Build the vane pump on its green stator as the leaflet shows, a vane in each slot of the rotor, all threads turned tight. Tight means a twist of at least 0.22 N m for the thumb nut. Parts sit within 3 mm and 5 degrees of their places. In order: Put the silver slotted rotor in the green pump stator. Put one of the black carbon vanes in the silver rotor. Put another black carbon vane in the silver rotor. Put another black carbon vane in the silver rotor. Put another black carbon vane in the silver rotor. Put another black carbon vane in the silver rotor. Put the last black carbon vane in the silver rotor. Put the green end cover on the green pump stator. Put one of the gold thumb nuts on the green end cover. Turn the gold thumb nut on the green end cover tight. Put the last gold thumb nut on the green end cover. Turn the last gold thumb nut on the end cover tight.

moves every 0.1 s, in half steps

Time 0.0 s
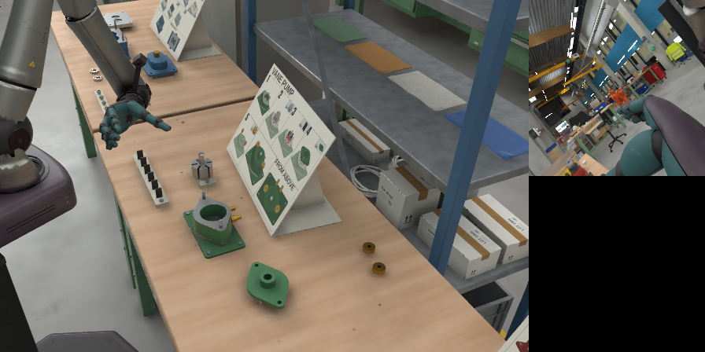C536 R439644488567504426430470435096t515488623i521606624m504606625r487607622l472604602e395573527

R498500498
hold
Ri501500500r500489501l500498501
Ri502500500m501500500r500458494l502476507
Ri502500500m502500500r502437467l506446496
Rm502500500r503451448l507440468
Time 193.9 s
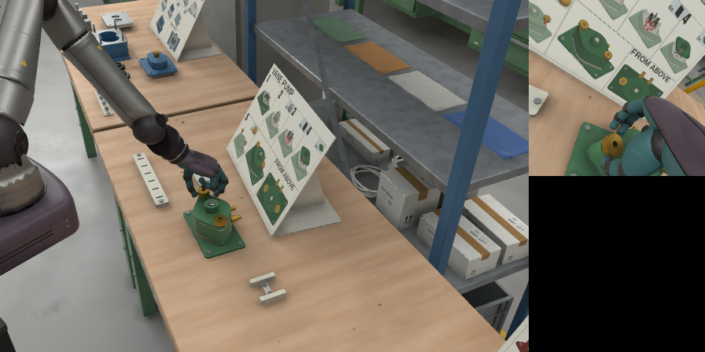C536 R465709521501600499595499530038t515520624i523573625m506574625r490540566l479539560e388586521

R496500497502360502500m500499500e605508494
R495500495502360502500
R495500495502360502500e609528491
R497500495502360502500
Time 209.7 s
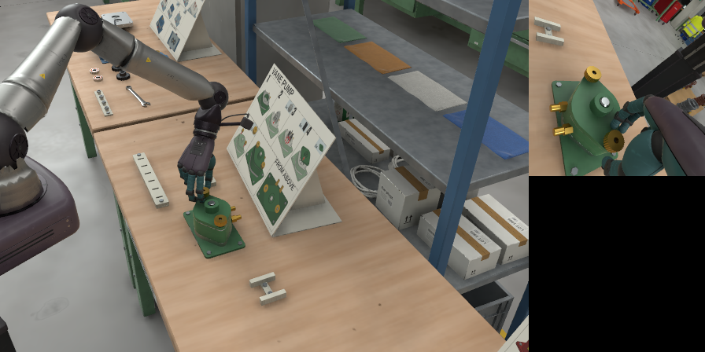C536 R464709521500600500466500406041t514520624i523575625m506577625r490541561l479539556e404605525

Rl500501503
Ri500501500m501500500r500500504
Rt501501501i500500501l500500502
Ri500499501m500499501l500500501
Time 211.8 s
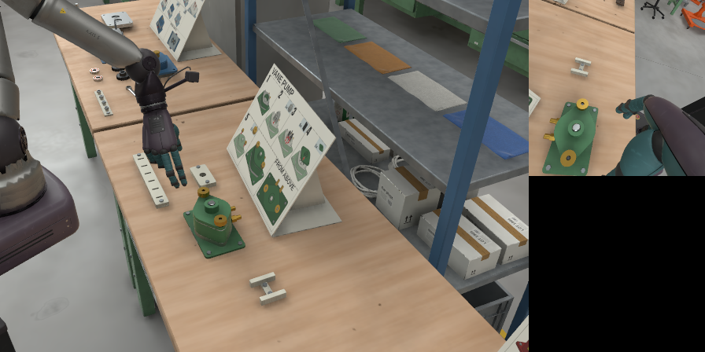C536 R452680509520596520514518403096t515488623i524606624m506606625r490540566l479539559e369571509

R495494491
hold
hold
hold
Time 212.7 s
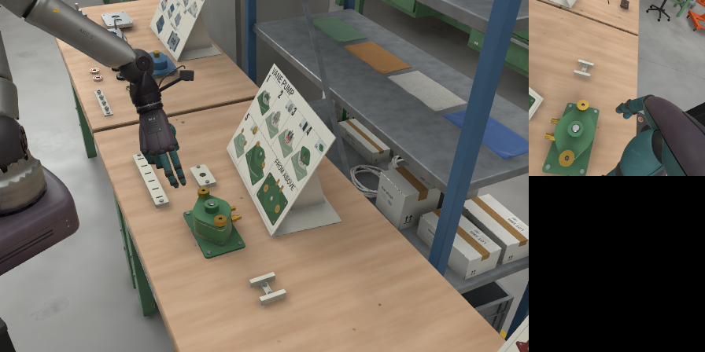C536 R452680508522595521517518403096t515488623i524606624m506606625r490540566l479539559e367570508

hold
hold
hold
hold
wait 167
done
